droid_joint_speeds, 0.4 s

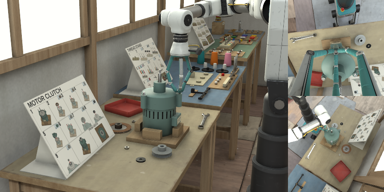R joints 85 58 -93 119 -97 85 -168, 394 -190 220, 0 0 -100, 66 76 0, 13, tips 0 -13 199, 11 6 199, -11 7 199. Torso joints 405. Base. Camera 59 1417 696, 28 -91 -29, -96 -29 1

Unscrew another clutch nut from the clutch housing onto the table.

[0.01, 0.00, 0.01, 0.00, 0.02, 0.02, 0.00, 1.00, 0.000, -0.003, 0.002, 0.004, 0.004, 0.002, -0.006, 0.002, 0.003, 0.000, 0.000, 0.000, 0.000]
